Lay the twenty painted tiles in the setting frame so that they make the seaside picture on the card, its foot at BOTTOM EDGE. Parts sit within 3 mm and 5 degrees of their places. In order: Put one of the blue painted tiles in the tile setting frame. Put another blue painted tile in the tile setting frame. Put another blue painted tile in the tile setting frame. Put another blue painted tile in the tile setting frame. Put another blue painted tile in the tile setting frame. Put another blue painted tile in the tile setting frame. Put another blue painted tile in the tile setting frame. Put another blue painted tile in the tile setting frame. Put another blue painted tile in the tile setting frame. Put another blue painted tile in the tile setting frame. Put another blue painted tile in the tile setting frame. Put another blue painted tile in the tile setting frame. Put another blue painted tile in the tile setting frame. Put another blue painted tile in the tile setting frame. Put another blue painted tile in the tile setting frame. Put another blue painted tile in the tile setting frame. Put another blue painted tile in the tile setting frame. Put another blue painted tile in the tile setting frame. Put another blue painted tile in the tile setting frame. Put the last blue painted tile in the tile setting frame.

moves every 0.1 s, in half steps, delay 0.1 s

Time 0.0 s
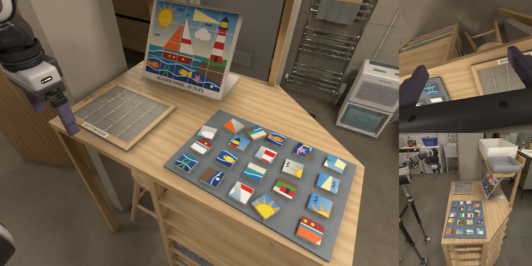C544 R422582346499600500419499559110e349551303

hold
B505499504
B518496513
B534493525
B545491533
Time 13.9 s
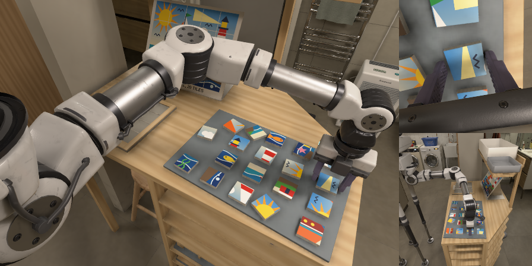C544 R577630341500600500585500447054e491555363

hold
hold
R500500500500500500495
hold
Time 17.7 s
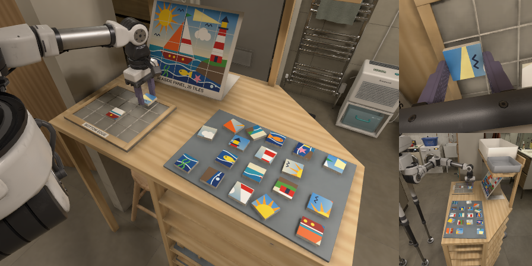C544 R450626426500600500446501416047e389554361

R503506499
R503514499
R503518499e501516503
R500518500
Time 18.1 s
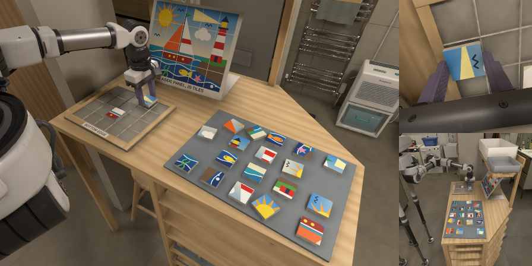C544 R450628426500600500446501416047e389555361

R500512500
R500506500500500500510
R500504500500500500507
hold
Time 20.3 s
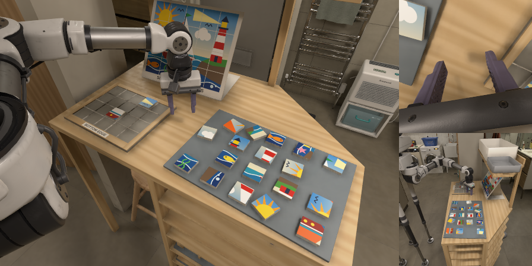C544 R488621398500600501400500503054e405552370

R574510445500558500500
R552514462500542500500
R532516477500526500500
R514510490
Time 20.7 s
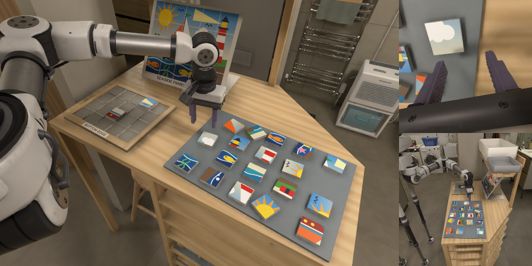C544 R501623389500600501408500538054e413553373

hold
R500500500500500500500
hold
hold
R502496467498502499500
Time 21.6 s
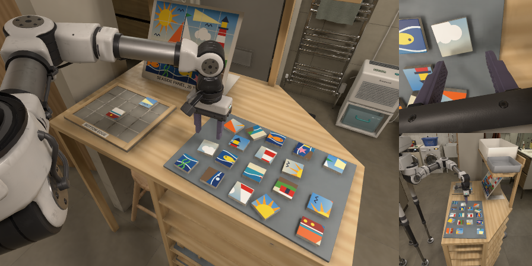C544 R503624377500600501410500545054e414553373

R502504488
hold
hold
R499510502
R499520502
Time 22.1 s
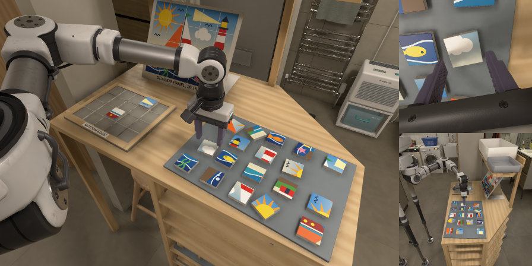C544 R503624374500600500411500545054e414553374

R500526500
R500524500
R500518500
R500510500
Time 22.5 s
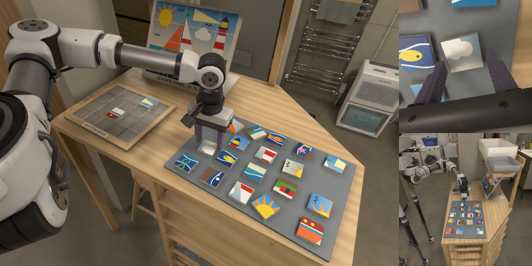C544 R503629374500600500411500545054e414555374

hold
hold
R500500500500500500490
hold
hold
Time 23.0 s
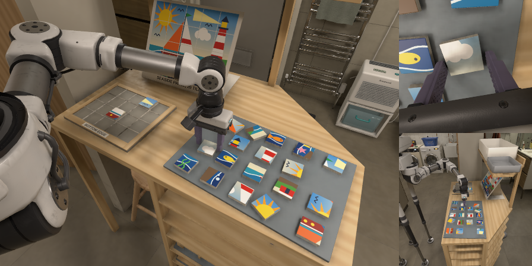C544 R503630374500600500411500545054e414556374

hold
R500500500500500500495
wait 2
R500486500
R497474501502496501500
R489470507502484501500e485492495
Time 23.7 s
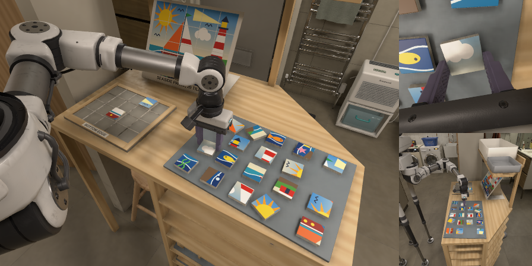C544 R503628374500600500411500545047e414554374

R477478514500466500500e478492491
R456484528498438499500e459494483
R442486539498414499500
R431488546500400500500
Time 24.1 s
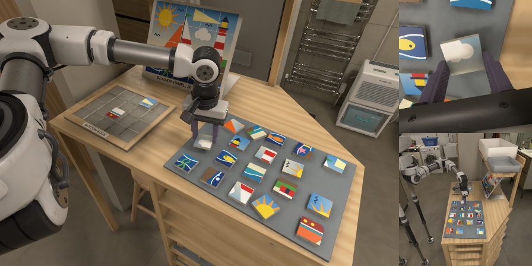C544 R497624378500600500401500516047e406553371

R429492547500396500500
R426496548499396502500
R426496548499394502500
R427498546500394500500
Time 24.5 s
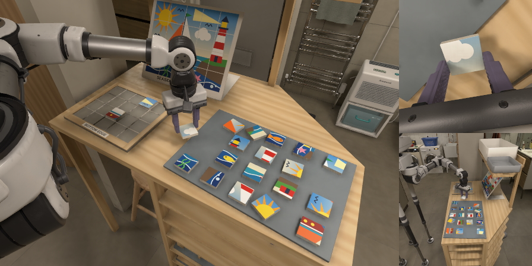C544 R482623387500600500415500447047e395550365

R427498546500394500500
R427500546500396500500e457500470
R428500549500394500500
R426502548500394500500
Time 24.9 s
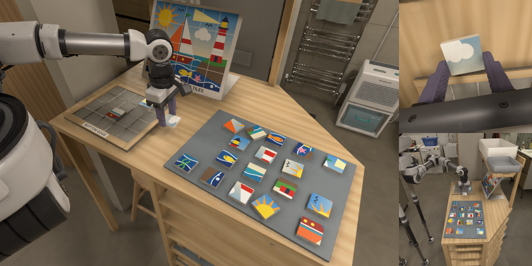C544 R468622397500600500472500404047e386550359

R426502548500394500500
R427504546500396500500
R429506545500396500500
R435508541500406500500
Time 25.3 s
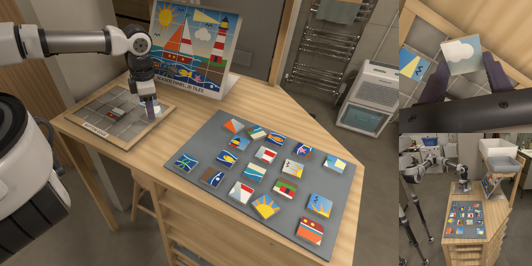C544 R453623406500600500544500410047e381549354

R445508535500420500500
R461510525499442502500
R476512516499464502500
R491510508502484501500
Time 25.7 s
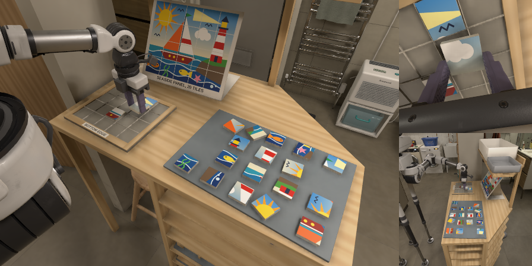C544 R443625412500600500582500443047e379549352

R497504503
hold
hold
hold
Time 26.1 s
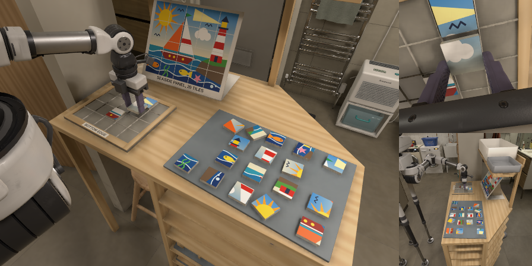C544 R442626413500600501584501446047e379549352

R499504497503500499500
R497508497506500495500
R497510497506500495500
R498506499505500497500
R500502500503500499500
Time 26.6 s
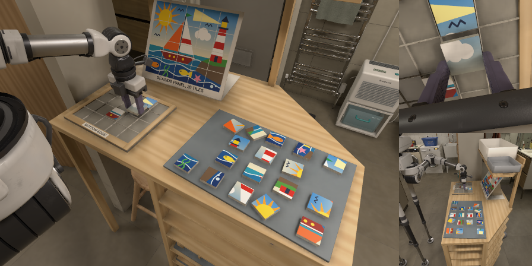C544 R442627412502600504584500446047e376550350

hold
hold
R498506499
R498510499
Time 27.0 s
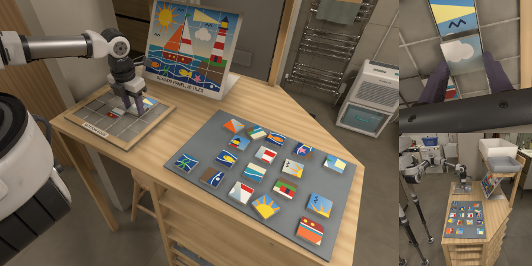C544 R442627412502600505584500446047e376550349

R500512500
R500510500
R500508500
R500510500500500500510
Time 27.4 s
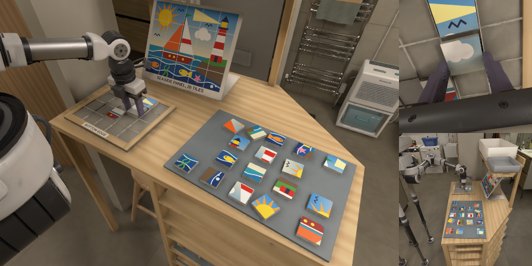C544 R441629412502600505584501446047e376551350

R500510500500500500507
hold
hold
hold
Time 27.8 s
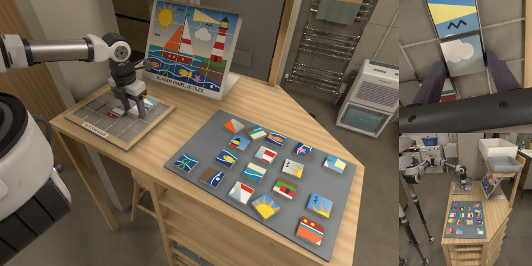C544 R441630413502600505584501446057e376551350

hold
hold
hold
hold
R500500500500500500490
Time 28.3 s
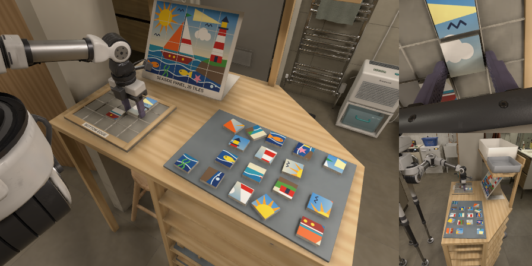C544 R441630412502600505584501446054e376551350

hold
R500500500500500500495
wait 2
R502498501
R501498503
R503500503
R501500503500500500510
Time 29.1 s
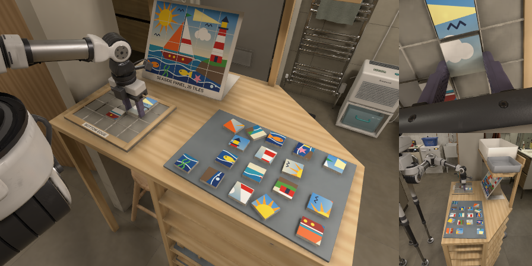C544 R442630413502600505584501446047e377551350

R502500501500500500507
hold
R500500500
hold
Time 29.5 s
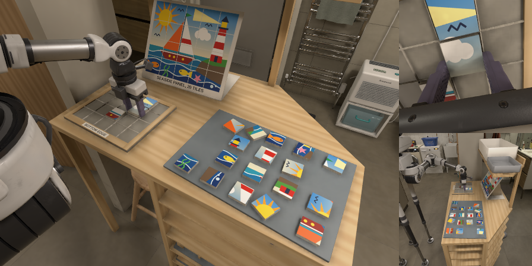C544 R442630413502600505584501446051e377551350

hold
hold
hold
R500488500
R503476499
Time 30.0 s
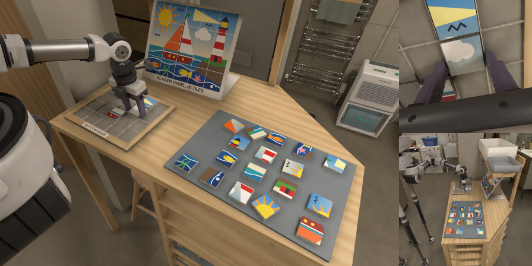C544 R442630413502600505584501446054e377551350

R514468490
R532470477
R559474458498502499500
R581478441e523486520
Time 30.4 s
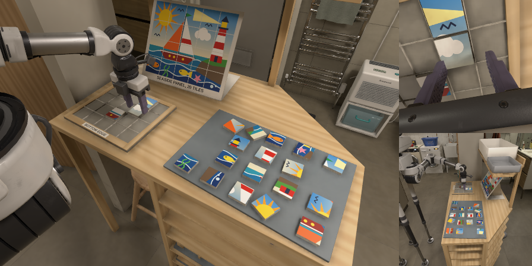C544 R448623409502600505584501446054e378547351

R595484431497502501500e533490529
R597490430497502501500
R600494428497502501500
R600496428497502501500
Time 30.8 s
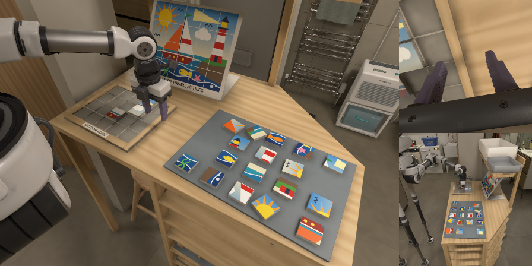C544 R467621395501600503583501445054e386545357

R600498428
R597500430497502501500
R597502430
R600502428496502501500
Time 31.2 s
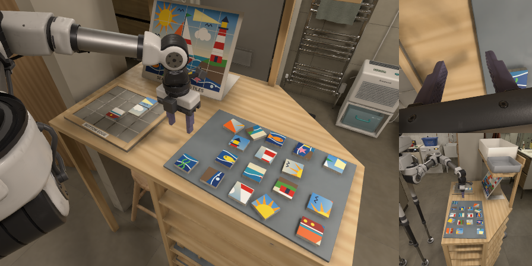C544 R487621381500600502583501444054e400544366

R600504428
R597506430
R587508437498502499500
R574508445
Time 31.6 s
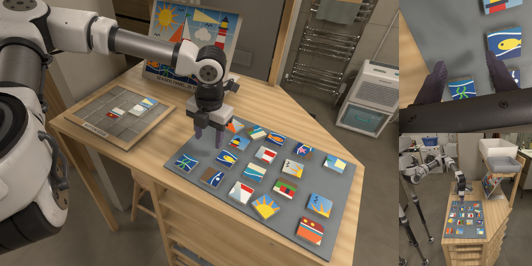C544 R507622367500600501582500443054e419544374

R552512462
R532514477500500500500
R516510490
hold
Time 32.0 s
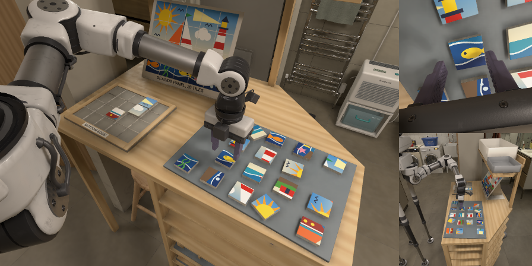C544 R514624361500600501582501443054e428546376

hold
hold
R499510502
R501520503e503518503
R501526503
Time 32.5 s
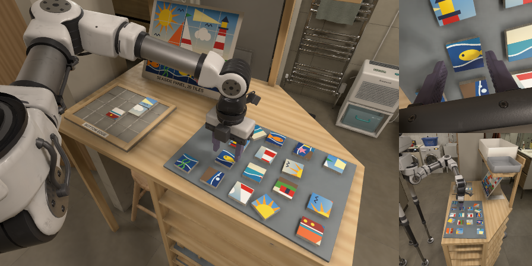C544 R514626362500600501582500443054e428547376

R500524500
R500518500
hold
R500504500
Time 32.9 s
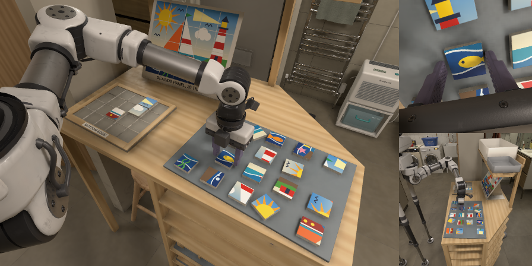C544 R515630362500600501582500443054e429549377

hold
R500500500500500500490
R500500500
hold
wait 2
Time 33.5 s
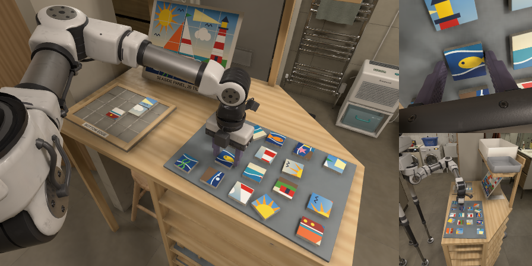C544 R515630362500600501582500443047e429549377

R500500500500500500495
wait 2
R500486500
R497474501
R483470507
R462476515
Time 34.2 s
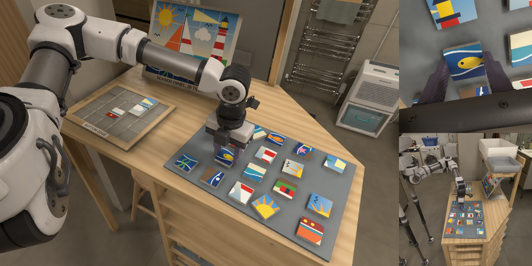C544 R514627362500600501582500443047e427547376

R430482529
R407488538
R390490543500498500500
R385492546
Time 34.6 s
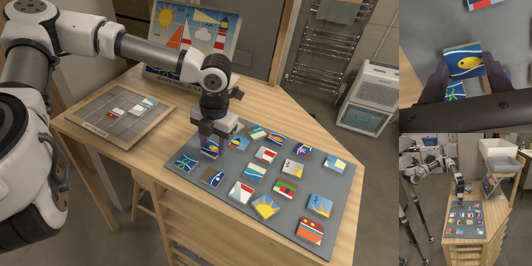C544 R499624368500600501582500443047e409544370

R385494546499498502500
R385496546499498502500
R385498546e404504437
R385498548500498500500e412504433
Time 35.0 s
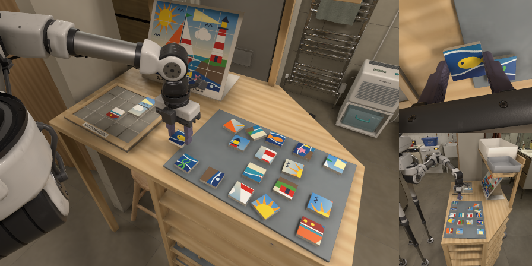C544 R476622377500600500583500444047e388543359

R385500548e423504432
R385502548
R385502548500498500500
R385502548
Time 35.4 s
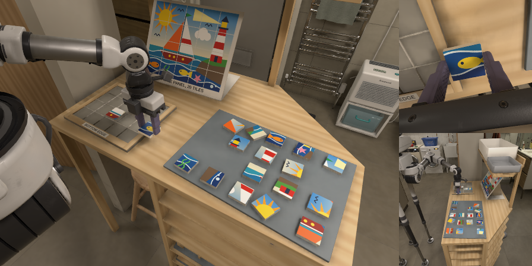C544 R453623386500600500583500444047e373544345

R385504548502498501500
R387506547501498503500
R397508541
R412508535
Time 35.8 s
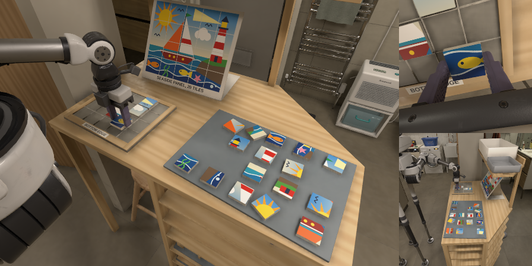C544 R430623395500600500584500446047e366545334

R438512525
R462512515
R485508508
hold
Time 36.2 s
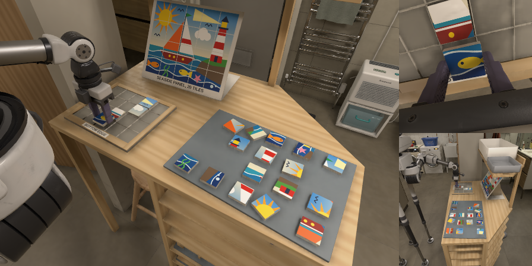C544 R418626400500600500584500446047e364546332

R500500500
hold
hold
R502508501500498500500
R502516501
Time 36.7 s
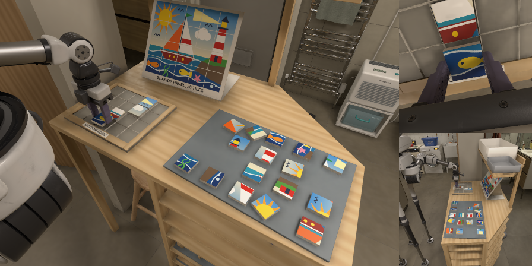C544 R418626400499600500584501446047e364547332

R502520501
R499518502
R500512500
R500506500500500500510
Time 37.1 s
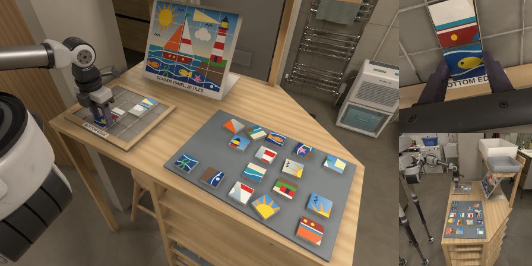C544 R418630400499600500584500446047e364549333

R500504500500500500507
hold
hold
hold
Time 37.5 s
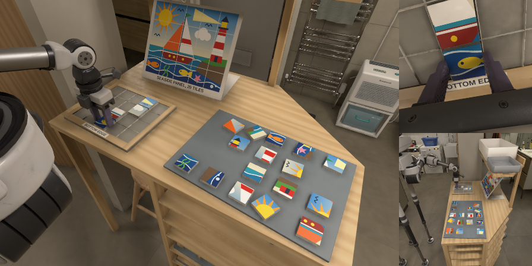C544 R418630400499600500584500446055e364549333

hold
hold
hold
R500486500
R504474499
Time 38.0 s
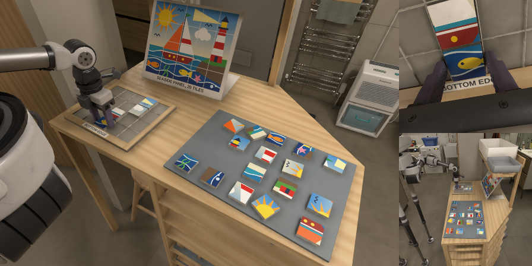C544 R418630400499600500584500446054e364548333

R518468489
R539472475
R569476454
R594478439e515484519
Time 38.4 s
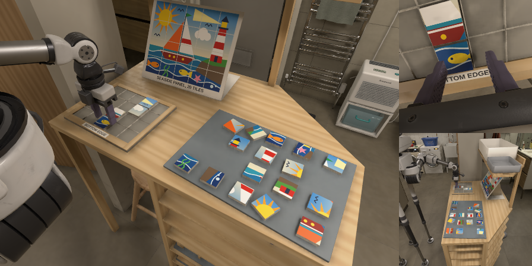C544 R426624395499600500584501446054e365544333

R610482429e522490532
R615488425e531492543
R617494425e542490555
R617498425
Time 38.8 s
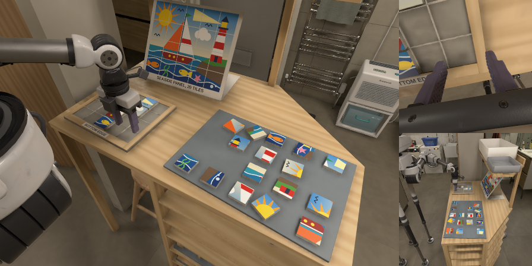C544 R448621381499600501584501446054e371542341

R617498425
R617498425
R615500425
R615502427
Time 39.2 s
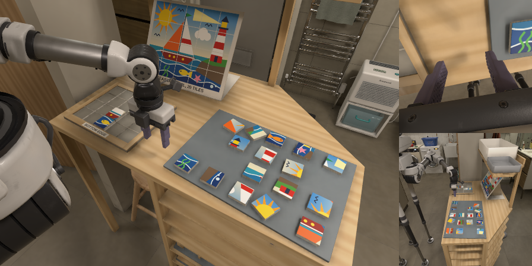C544 R472621367499600501584501446054e386540356

R615504425
R615506427
R602508433
R587510443498500499500
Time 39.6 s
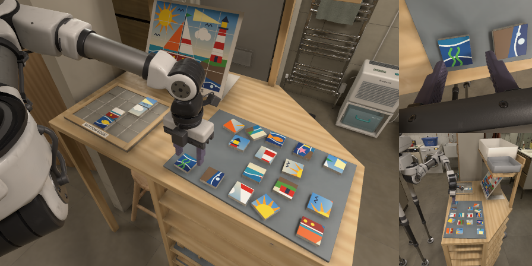C544 R495622352499600501584501446054e410541370

R562512461
R539514476
R518510489
hold
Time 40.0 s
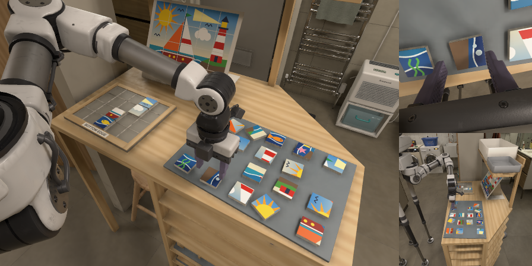C544 R504624346499600500584501446054e422543374

hold
hold
R499510502
R499520502500502500500
R502526501
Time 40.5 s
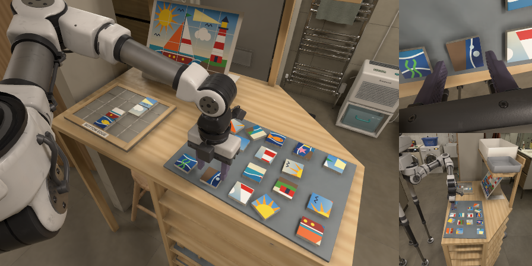C544 R504626346500600500584500446054e422544374

R502524501
R500518500
hold
R500502500
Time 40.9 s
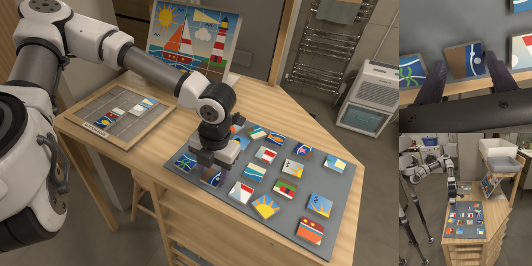C544 R504630346499600500584501446054e423546375

hold
R500500500500500500490
R500500500
hold
hold
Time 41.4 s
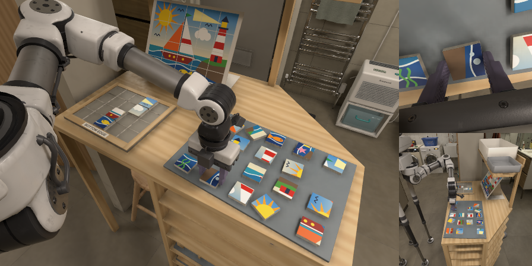C544 R504630347500600500584501446047e423546375

R500500500500500500495
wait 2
R500488500
R497474501500502500500
R484470510500510500500
R466474521500522500500e452492485
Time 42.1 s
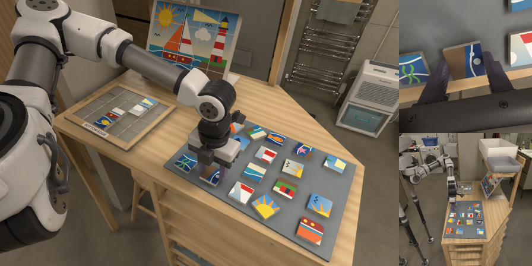C544 R503626347500600500583501444047e421543374

R440482538500542500500
R419486550500558500500
R404490560501568498500
R401492563500570500500
